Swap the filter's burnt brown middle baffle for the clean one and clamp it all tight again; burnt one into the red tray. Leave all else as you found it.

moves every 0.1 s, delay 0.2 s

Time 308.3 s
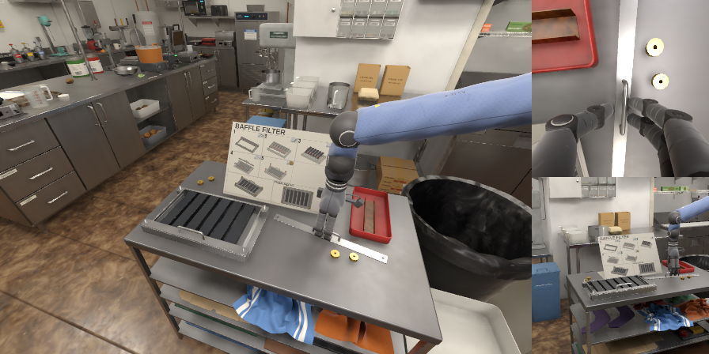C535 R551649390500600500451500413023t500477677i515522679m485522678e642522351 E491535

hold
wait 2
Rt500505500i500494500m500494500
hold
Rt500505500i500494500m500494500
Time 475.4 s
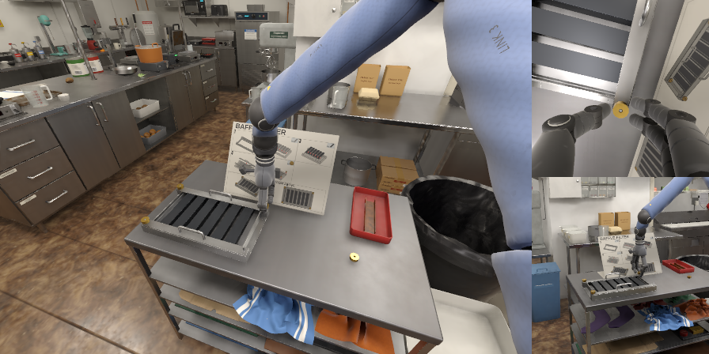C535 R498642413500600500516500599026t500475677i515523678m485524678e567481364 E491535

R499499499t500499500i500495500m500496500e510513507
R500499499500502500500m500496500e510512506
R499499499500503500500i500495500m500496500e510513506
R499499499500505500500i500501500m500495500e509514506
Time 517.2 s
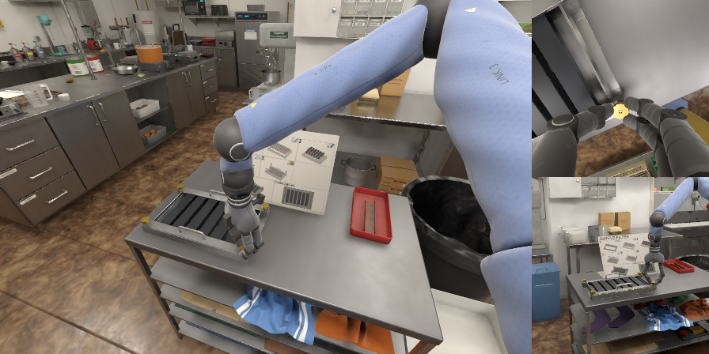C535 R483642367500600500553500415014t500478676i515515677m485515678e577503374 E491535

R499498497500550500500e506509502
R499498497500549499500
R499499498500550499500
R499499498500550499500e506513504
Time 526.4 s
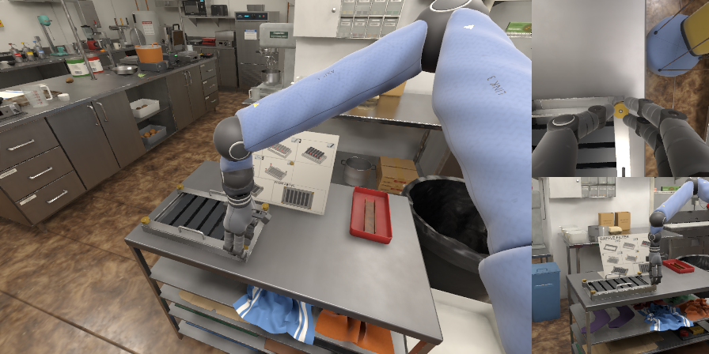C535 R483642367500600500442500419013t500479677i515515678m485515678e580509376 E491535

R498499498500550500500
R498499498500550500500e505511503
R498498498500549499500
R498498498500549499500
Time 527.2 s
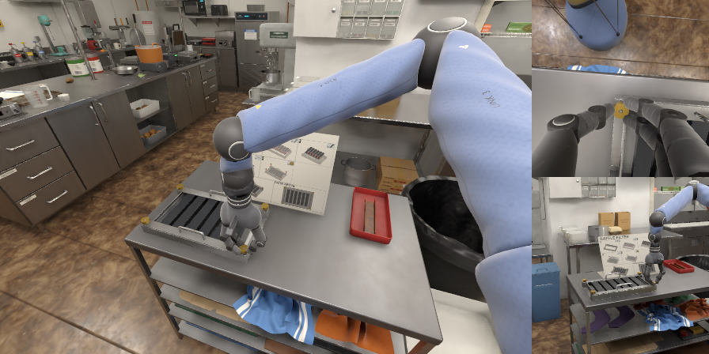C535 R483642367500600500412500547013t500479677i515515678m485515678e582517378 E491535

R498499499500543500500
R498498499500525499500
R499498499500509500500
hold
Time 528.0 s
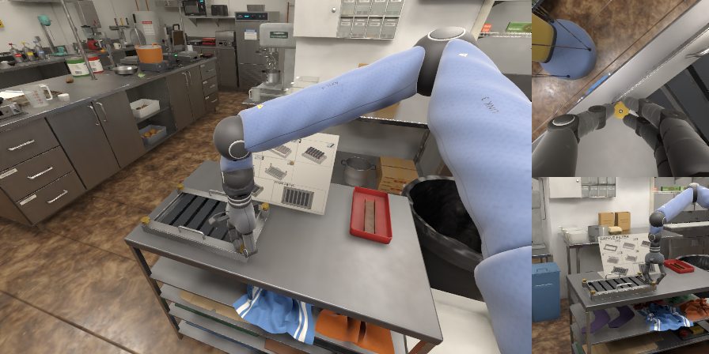C535 R483642367500600500451500587013t500479677i515515678m485515678e583520379 E491535

R499499499500460500500t500498500i500502500m500503500e500494499
R498499499500452500500t500497500i500503500m500504500
R498499498500450501500t500495500i500507500m500507500e499492498
R499499498500450501500t500494499i500508500m500509500
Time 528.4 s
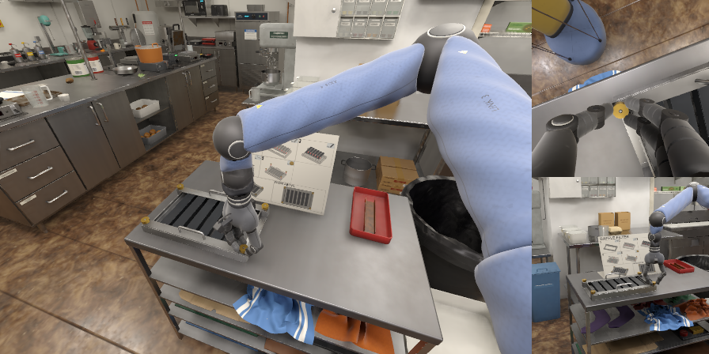C535 R483642367500600500416500554019t500476677i515517678m485518678e582518378 E491535

R500498499501450501500t500495499m500506500e499491497
R500499499500449500500t500499500
R500499499500450500500t500502500
R499499499500450500500i500501500e499493498
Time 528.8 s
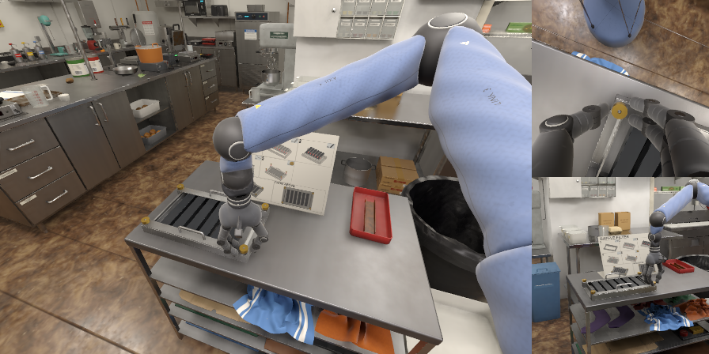C535 R482642367500600500401500484032t500470676i515525678m485525678e581514377 E491535

R499498499500450501500
R499498499500449501500e497489496
R499499499500450500500
R499499499500449500500
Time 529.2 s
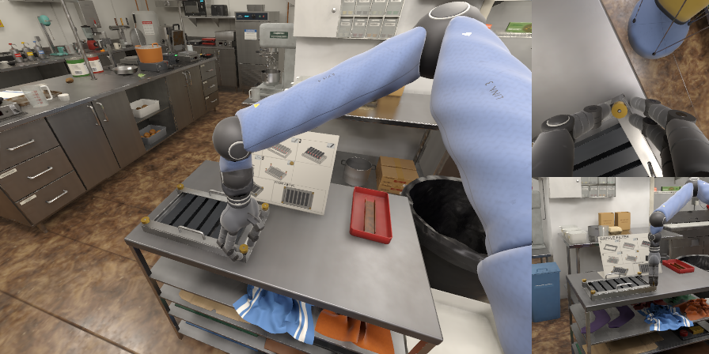C535 R483642367500600500437499422031t500472677i515525678m485526678e580510376 E491535

R499499499500450501500e498492497
R500498499500450501500
R499498499501450501500
R499499499501449500500e497492498
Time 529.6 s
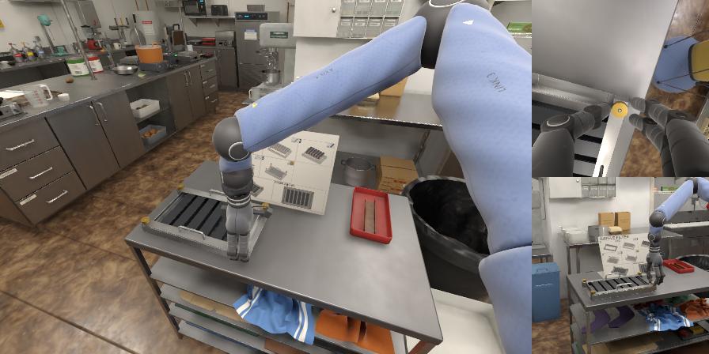C535 R482642367500600499505499400031t500472677i515526678m485526678e578505375 E491535

R499499499500449500500
R499499499500449500500e496491497
R500499499500449501500
R499498499500450501500e497490496
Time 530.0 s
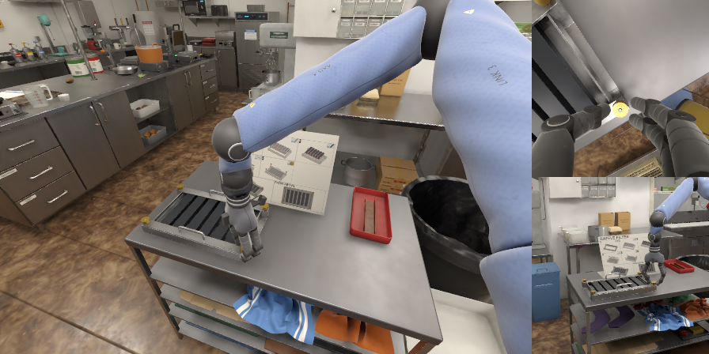C535 R482642367500600500571500430031t500472677i515526678m485526678e576501374 E491535

R499498499500450500500
R499499499500450500500e495490496
R499499499500449501500
R500498499500450501500e497491496
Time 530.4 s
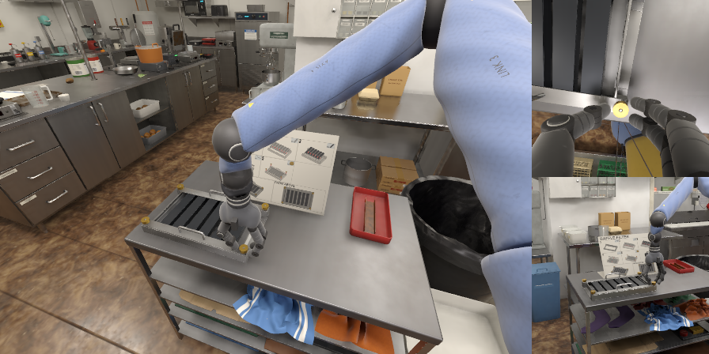C535 R482642367500600500600500495031t500472677i515526678m485526678e573497372 E491535

R500498499500463500500
R500499499500482500500
R499499499500495500500
hold
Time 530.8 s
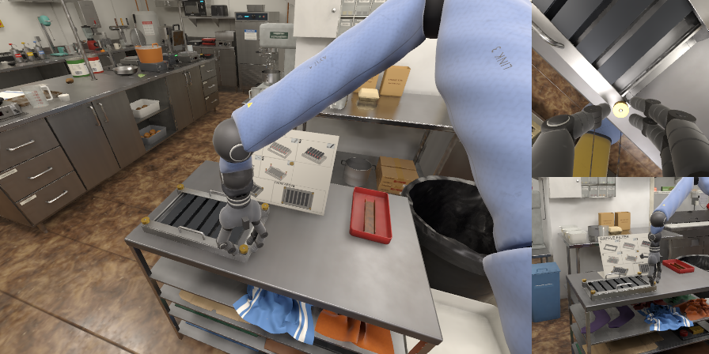C535 R482642367500600500589500545031t500472677i515526678m485526678e572494371 E491535

Ri500499500m500499500
Rt500505500i500495500m500495500
R499499499500501500500
Rt500505500i500495500m500495500
R499499499500501500500t500505500i500495500m500495500
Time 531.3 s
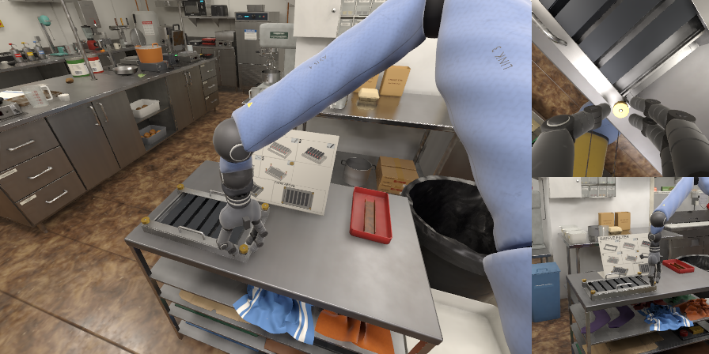C535 R482642367500600500589500546026t500475677i515523678m485523678e572494371 E491535

R499499499500502500500t500499500i500495500m500495500
R500499499500503500500t500499500i500495500m500495500
R500499499500504500500t500502500i500499500m500499500
R499499499500506500500t500511497i500495498m500495498
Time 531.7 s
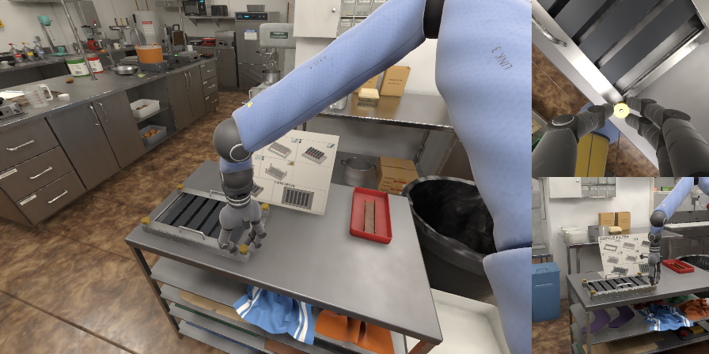C535 R482642367500600500589500545018t500478677i515519678m485518678e572494371 E491535

R499499499500516500500t500516494i500492496m500492496
R499500499501530499500t500515494i500491496m500490496e503507503
R500499499500541499500t500515494i500490496m500490496
R500499499500546499500t500517494i500489497m500489496e506510504
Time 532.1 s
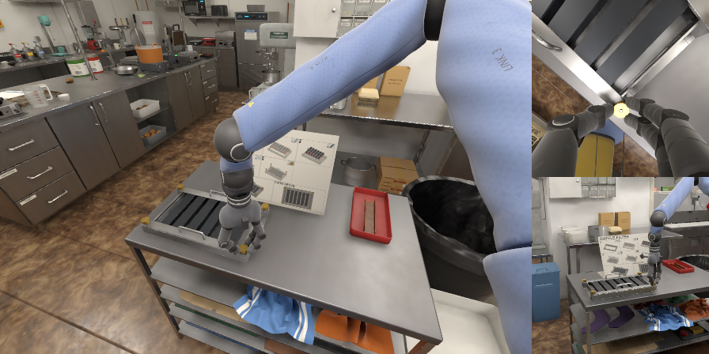C535 R482642367499600500596501528015t500479676i515517678m485516678e573496371 E491535

R500499499500548499500t500519492i500487495m500487495
R500499498500549499500t500520492m500486495e506511504
R500499498500549499500
R500499498500549499500e507511504
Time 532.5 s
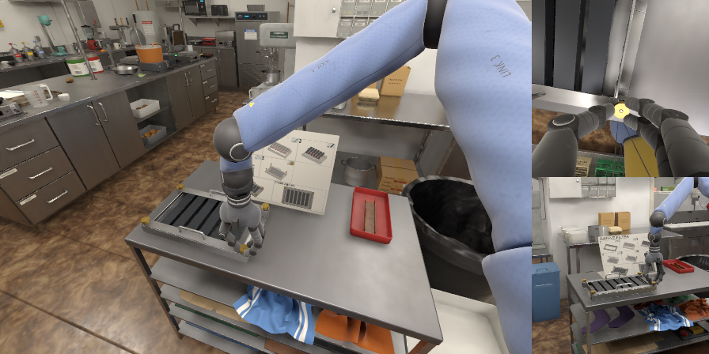C535 R482642367500600500593500463014t500480676i515516677m485516677e575499373 E491535

R500499498500549499500
R500499498500549499500e506511504
R500499497500550499500
R500499497500549499500e506511504
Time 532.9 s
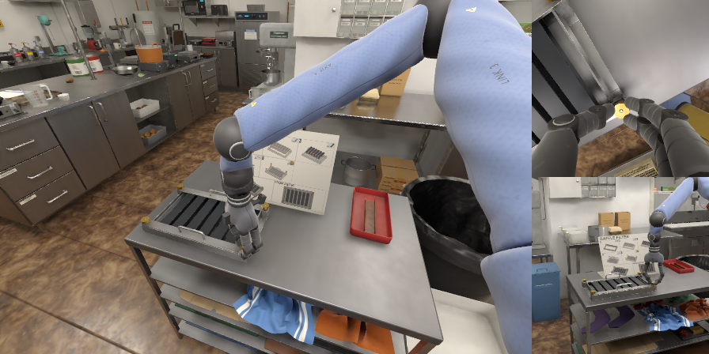C535 R483642367500600500546500411013t500480676i515516677m485516678e578504374 E491535

R500499497500549499500
R500499497500549499500e505511503
R499499497500549499500
R499499498500549499500e505511503
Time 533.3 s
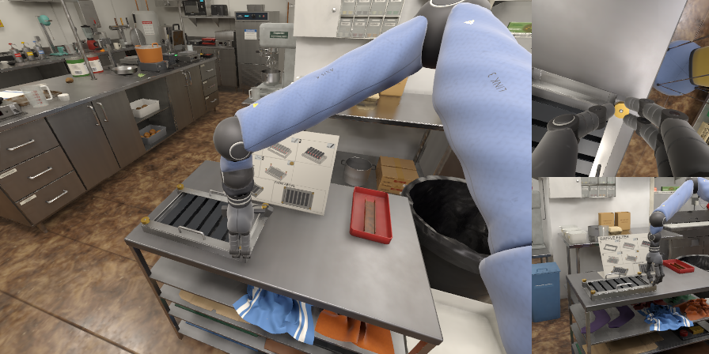C535 R483642367500600500476500403013t500480676i515516677m485516678e579508375 E491535

R499499498500550500500
R499499498500550500500e505509502
R499499498500549499500
R498499498500548499500
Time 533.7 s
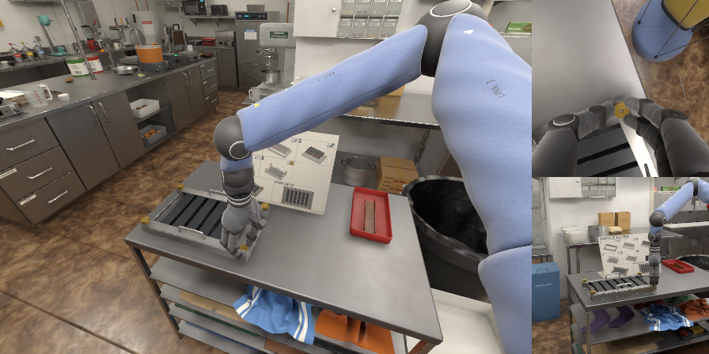C535 R483642367499600500418499443013t500480676i515516677m485516678e581512376 E491535

R498499498500549499500e504511503
R498499498500549500500
R498499499500549500500
R498499499500550500500e505511502
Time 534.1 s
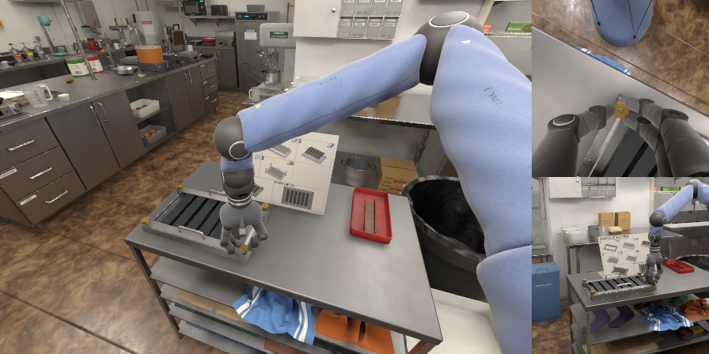C535 R483642367500600500400500509013t500480676i515516677m485516678e582515378 E491535

R498499499500550499500
R498499499500549499500e503509502
R498499500500540500500
R499498500500522500500
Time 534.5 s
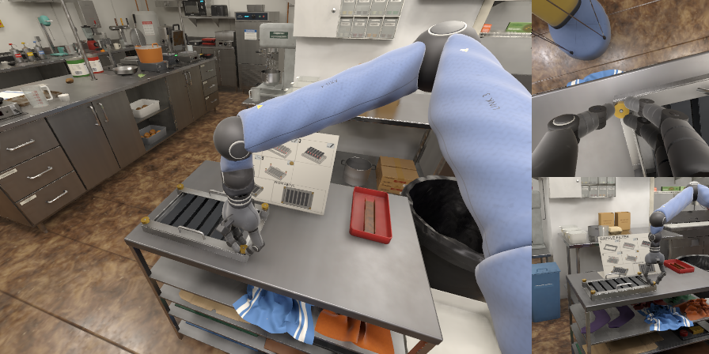C535 R483642367500600500431500572013t500480676i515515677m485516678e583519379 E491535

R499499500i500489496
R499499500
hold
Rt500511496i500494498m500491497
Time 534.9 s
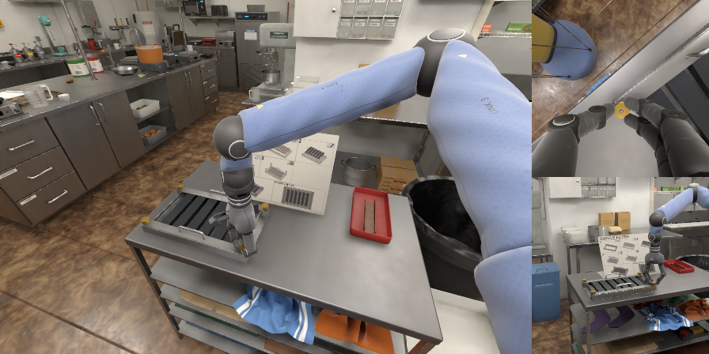C535 R483642367500600499453500588014t500479677i515515677m485517678e584520379 E491535

Rt500501500i500499500m500499500
Rt500499500i500501500m500501500
Rt500498500i500503500m500503500
Rt500497500i500504500m500504500
Rt500494499i500509500m500509500
Rt500484499i500519500m500516500
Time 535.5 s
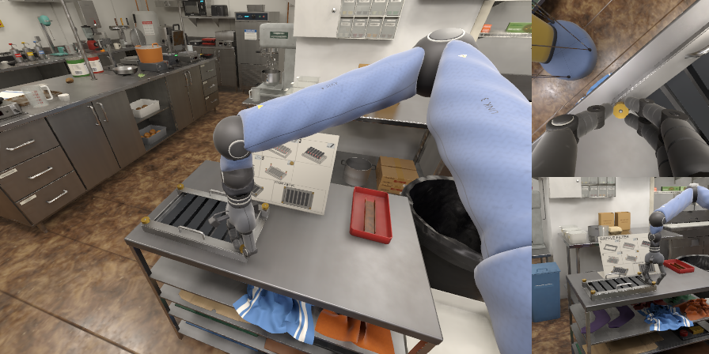C535 R483642367500600499453500588019t500476677i515517678m485519678e584520379 E491535

Rt500479499i500524500m500522500
Rt500483500i500521500m500519500
Ri500512500
hold
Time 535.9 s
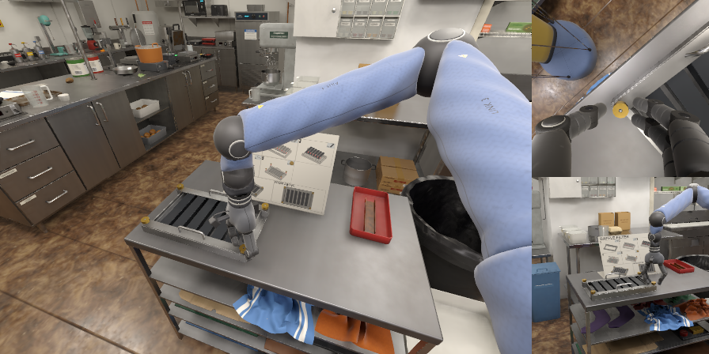C535 R483642367500600500453500588049t500462676i515534678m485533678e584520379 E491535

hold
hold
R499498499
hold
hold
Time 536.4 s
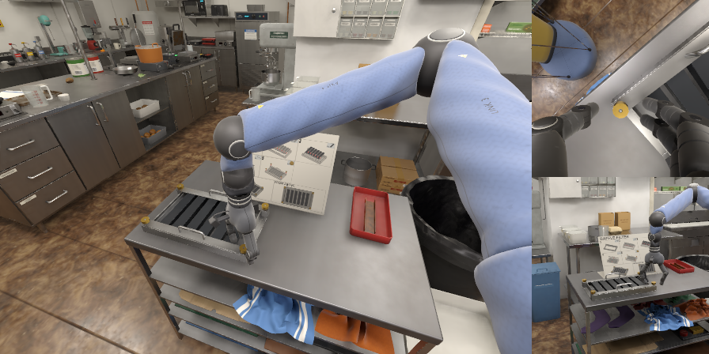C535 R483642367500600500453500588069t500453677i515545678m485545678e584520379 E491535

R499496499
R499489499
R499481499
R499476499e502479493
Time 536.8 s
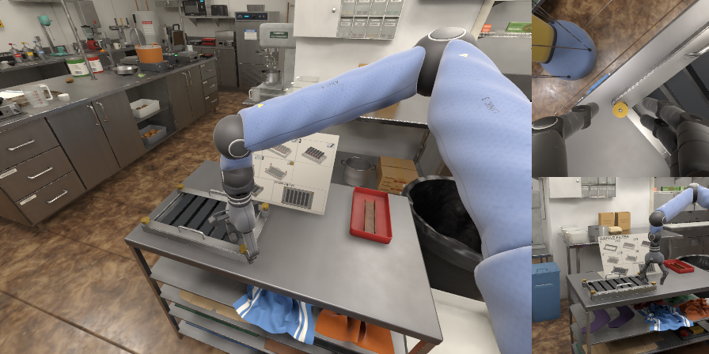C535 R483641367500600500453500588069t500453677i515545678m485545678e584520378 E491535

R499475498e500468490
R499474499e500466488
R499474499e503475490
R499474499
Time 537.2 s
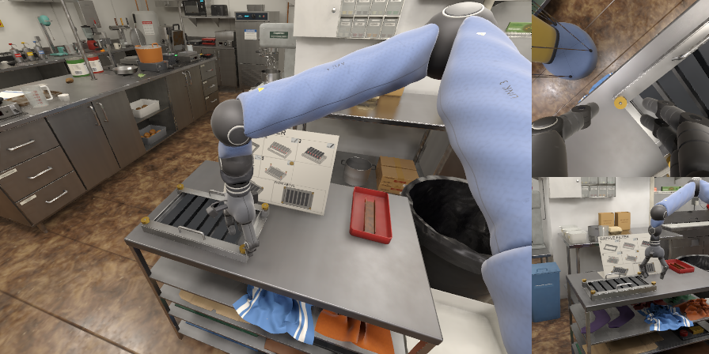C535 R483630367500600500453500588069t500453677i515545678m485545678e584508374 E491535

R499474500
R497475501
R492475505
R485477510
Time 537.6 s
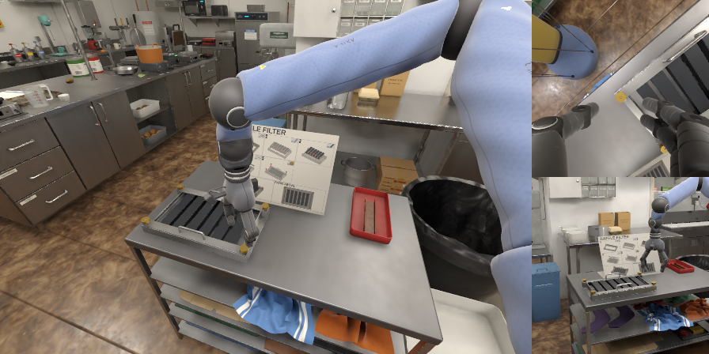C535 R483621367499600500453500588069t500453677i515545678m485545678e585502372 E491535

R477482516e481490499
R470490522e473494502
R470497522
R477501517
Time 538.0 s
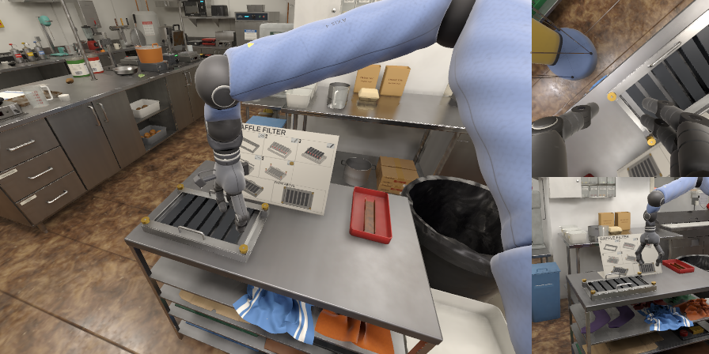C535 R474613374500600499453501588069t500453677i515545678m485545678e578496371 E491535

R487503509
R495503503
R498502500
hold
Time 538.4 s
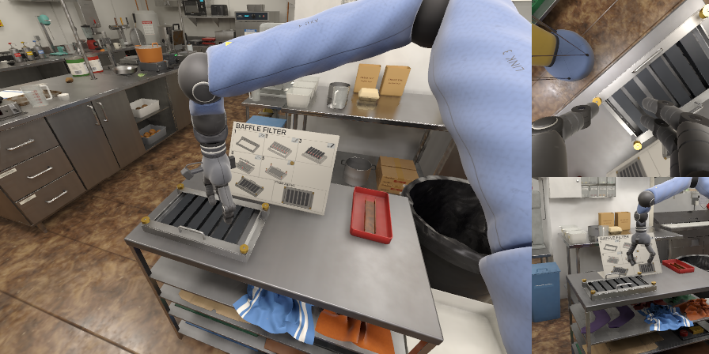C535 R468614379500600499453501588069t500453677i515545678m485545678e572497372 E491535

R499499499501500500500
R499499499
hold
hold
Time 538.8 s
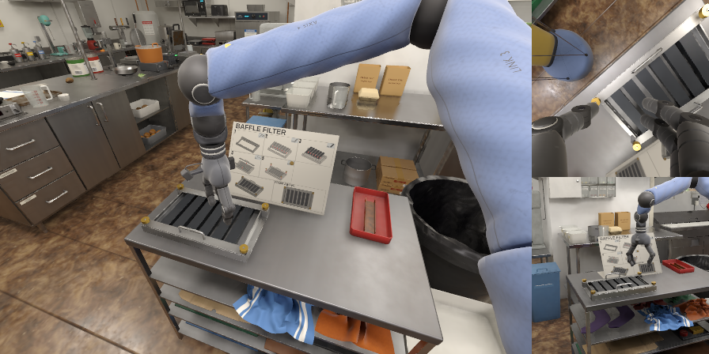C535 R468614379500600500453500588069t500453677i515545678m485545678e572498372 E491535

hold
hold
hold
hold
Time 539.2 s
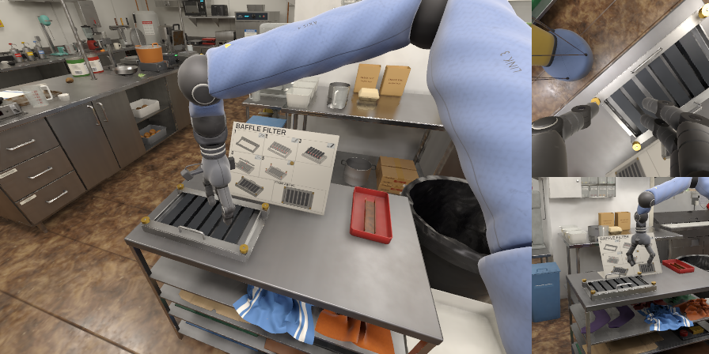C535 R468614379500600500453500588069t500453677i515545678m485545678e572498372 E491535

hold
hold
hold
hold
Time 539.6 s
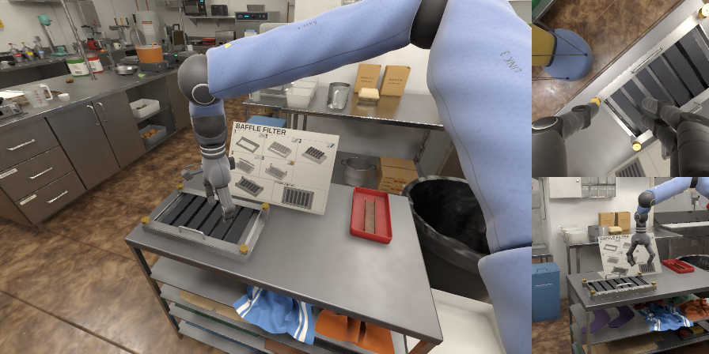C535 R468614379500600500453500588069t500453677i515545678m485545678e572498372 E491535

done
